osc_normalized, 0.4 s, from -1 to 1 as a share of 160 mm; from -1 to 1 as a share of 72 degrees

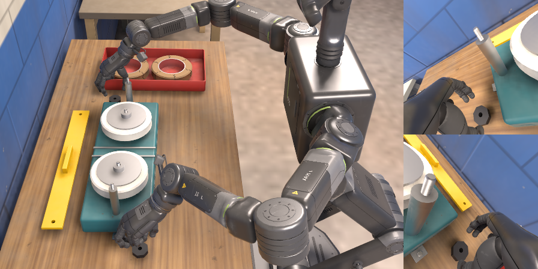R 638 -314 863, 0 0 -100, 93 36 0, 53, tips 15 12 124, 24 81 125, 6 81 126, -10 40 66, -21 39 60. L 504 305 862, 0 0 -100, -94 -34 0, 54, tips 15 -13 124, 24 -81 125, 6 -81 125, -10 -40 66, -21 -39 59. Base. Camera 396 987 1851, -4 -73 -68, -100 2 4

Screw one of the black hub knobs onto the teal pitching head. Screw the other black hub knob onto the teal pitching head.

[0.006, -0.014, -0.039, 0.000, 0.000, 0.000, -0.11, 0.000, 0.000, 0.000, 0.000, 0.000, 0.000, 0.000, 0.000, 0.000, 0.000, 0.000, 0.000, 0.000, 0.000, 0.000, -0.003, 0.008, -0.040, 0.000, 0.000, 0.000, -0.12, 0.000, 0.000, 0.000, 0.000, 0.000, 0.000, 0.000, 0.000, 0.000, 0.000, 0.000, 0.000, 0.000, 0.000, 0.000, 0.000, 0.000, 0.000]
